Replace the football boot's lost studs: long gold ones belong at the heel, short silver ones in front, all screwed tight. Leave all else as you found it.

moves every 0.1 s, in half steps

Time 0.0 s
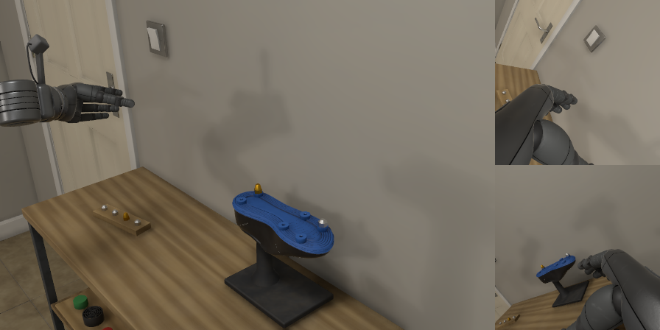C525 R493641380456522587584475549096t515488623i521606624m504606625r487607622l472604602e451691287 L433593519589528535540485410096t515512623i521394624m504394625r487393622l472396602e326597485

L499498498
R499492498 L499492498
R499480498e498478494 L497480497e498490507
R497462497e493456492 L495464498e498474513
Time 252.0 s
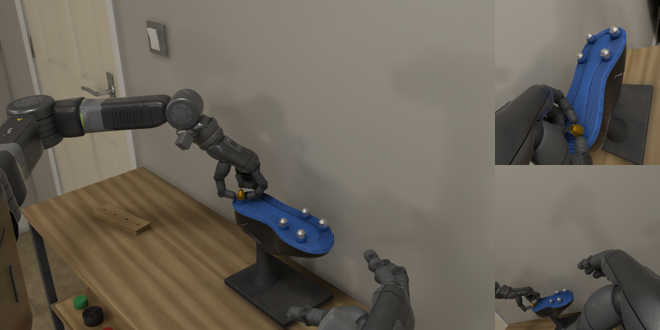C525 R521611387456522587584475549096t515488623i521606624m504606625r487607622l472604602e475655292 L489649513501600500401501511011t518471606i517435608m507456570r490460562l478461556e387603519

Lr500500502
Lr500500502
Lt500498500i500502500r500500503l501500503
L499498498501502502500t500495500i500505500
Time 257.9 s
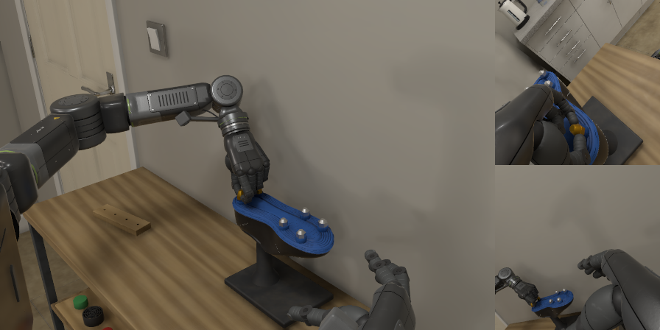C525 R521611387456522587584475549096t515488623i521606624m504606625r487607622l472604602e475655292 L489649512500600499461501592006t518468607i518439607m507455563r490458557l478459551e409604518

L497496499500434500500t500503501i499497500
L496498499500406500500t500504501e415492511
L494498500500396500500t500503500i500498500
L496498499500398500500t500501499m500501503r500501502l500500501
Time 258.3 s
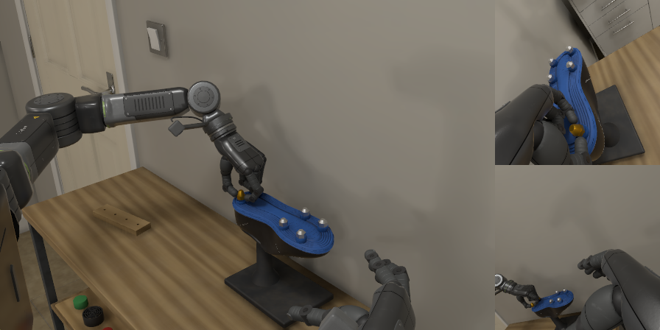C525 R521611387456522587584475549096t515488623i521606624m504606625r487607622l472604602e475655292 L489649513499600500418500557012t517472608i518436607m507455563r490458557l478459551e395603519

L497498499499412498500t500499499i500499500m500500506r500502503l501502503
L499496498501430497500m500502507r500501506l501501505
L501496497501458497500m499500506r500500504l501501503
Lm499500505r500501503l500500502
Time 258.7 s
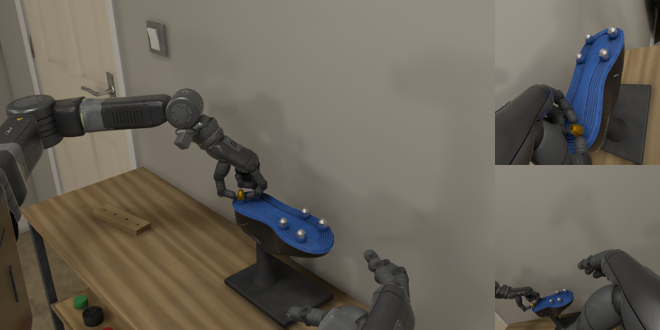C525 R521611387456522587584475549096t515488623i521606624m504606625r487607622l472604602e475655292 L489649513500600500401500512010t518472607i518435607m507457570r490460562l479460556e387603519

Lr500500502l500500502
Lm500500502
Lr500500502
Lt500495500i500505501m500500501r500500502l501500503
L500500500500502500500
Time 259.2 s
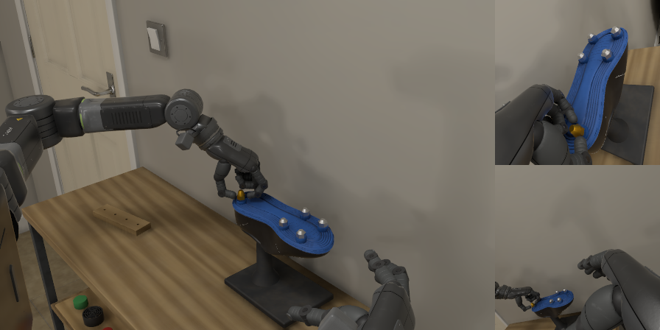C525 R521611387456522587584475549096t515488623i521606624m504606625r487607622l472604602e475655292 L489649513501600500401501511009t518471607i518436608m506457573r491460565l479461558e387603519

L500500500500504500500t500499500i500501500
L500500500500506500500t500498498i500502498m500500499r500499499l500500499
L499498498500506500500t500495497i501504497m500500497r500500497l500500497
L499498498500508500500t501491496i502508496
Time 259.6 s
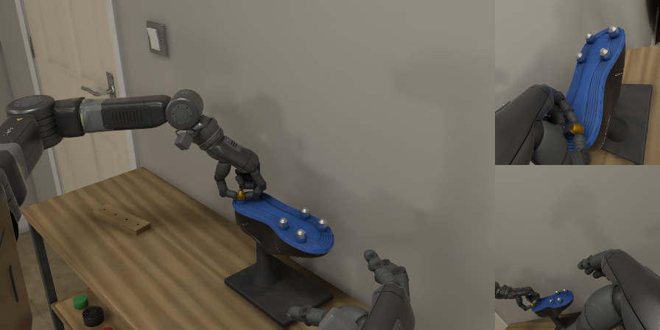C525 R521611387456522587584475549096t515488623i521606624m504606625r487607622l472604602e475655292 L489650513501600500401501514004t518467606i518439607m506457573r491460565l479461559e388603519

L501496497500526500500m500500497r500500497l501500497
L501496497501558502500t501492497i501508497m500500497r500500497
L502498495501584502500m500500497l500500498
L502498495500600500500t500492496m500500497r499500497l500500498
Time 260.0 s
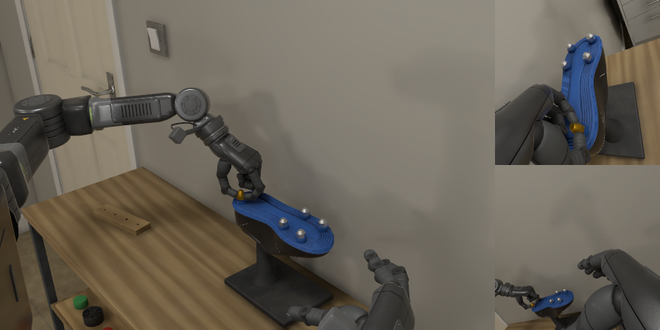C525 R521611387456522587584475549096t515488623i521606624m504606625r487607622l472604602e475655292 L489649513500600500411500546003t518466606i518440607m506457569r491460561l479460555e393603519

L502498493499608498500m500500497l500500498
L500498494499598498500t500494497i501506497m500500497r500499497l500499498e587492492
L500498494500578500500t500495497i501505497m500500497l500499498
L499498496502546499500t500495498i501504498m500499498r500499498l500499498
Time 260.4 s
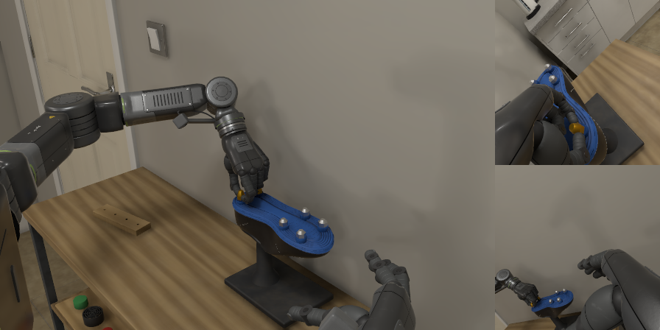C525 R521612387456522587584475549096t515488623i521606624m504606625r487607622l472604602e475655292 L490649513500600499458501591003t518466606i518440607m506457565r490460558l479460553e408603518

L499498496t500496498m500499498r499499499
Lm500499499r499499499l500499499
Lt500496499i500503499r500498499
hold
Lt500498499i500501499r500499500
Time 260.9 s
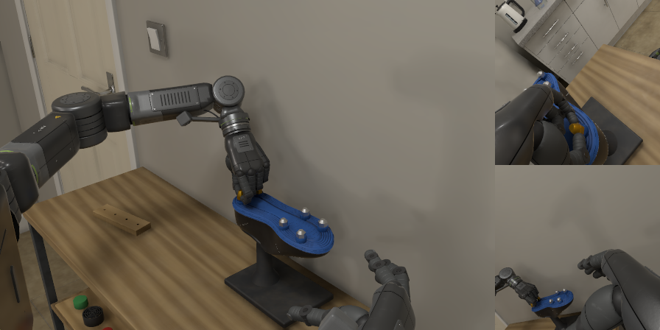C525 R521611387456522587584475549096t515488623i521606624m504606625r487607622l472604602e475655292 L490649512500600499465501594004t517467606i518440607m506456563r490458556l478458551e411603518

L499496496500498500500t500500499i501500500r500501501
L499496498500490500500t500501500i500499500
L499492498500480500500t500502500i500498500
L497492499503456501500t500503501i499497500
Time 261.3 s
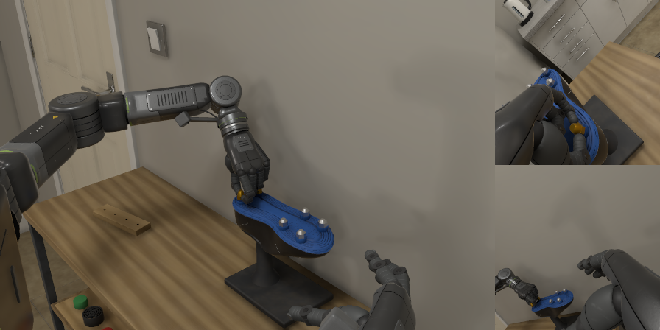C525 R521611387456522587584475549096t515488623i521606624m504606625r487607622l472604602e475655292 L490649513500600499456501590007t518468606i518438607m506456563r490459557l478458551e409603518

L497496499503424501500t500504501i500497500
L496498501500402500500t500502500i500498500
L496498499499396498500i500498500m500501505r500501502l500502503
L496498499499404498500m500501507r500503503l500501503
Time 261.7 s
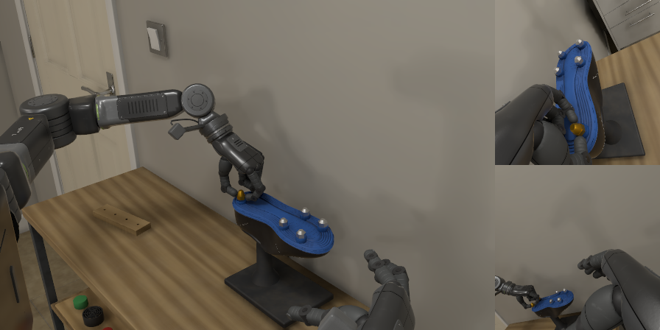C525 R521611387456522587584475549096t515488623i521606624m504606625r487607622l472604602e475655292 L489649513499600500411500545010t518471606i518435608m506456566r490459558l478460553e394603519

L497498497499416498500m500501507r500501506l500501503
L499496498499438498500m500500506l501501505
L501496497499466498500r500500503
L501498497500488500500m500500503r500500502l501501504
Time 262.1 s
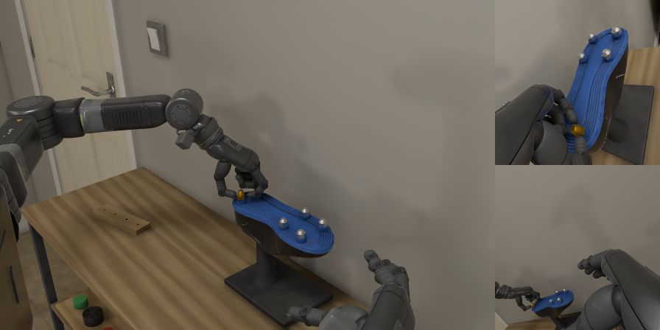C525 R521611387456522587584475549096t515488623i521606624m504606625r487607622l472604602e475655292 L489649513501600499401501510010t518471606i518435608m506457573r490461564l479461558e387604519

L499498498r500500502l500500502
hold
Lt500498500i500501500r500499502
L499498498500502500500t500495500i500505500
L499498498500504500500
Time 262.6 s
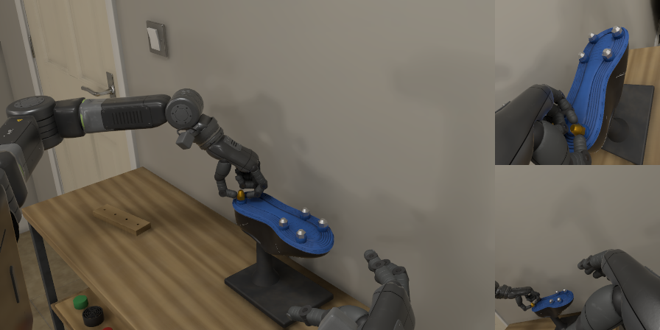C525 R521611387456522587584475549096t515488623i521606624m504606625r487607622l472604602e475655292 L489649513500600499401500511006t518468606i518437608m506457574r490460566l479461560e388604519

L499498496500504500500t500500499i500501500
L499498496500506500500t500498499i500501499m500500499r500500498l500500499
L499498496500506500500t501495497i501504497m500500497r500500497l501500497
L501498497502510499500t501491496i501508496
